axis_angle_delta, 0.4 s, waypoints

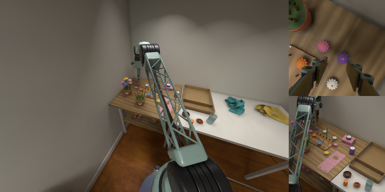R 1057 -282 112, -3 3 -100, 88 -48 -4, 56. Base. Head -28 40. Camera 56 170 740, 68 -36 -64, -47 -88 0

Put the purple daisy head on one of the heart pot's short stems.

position: 2.0 -0.6 -2.8; rotation: -0.48 -0.88 0.02 1.7
base: 0.0 0.0 0.0
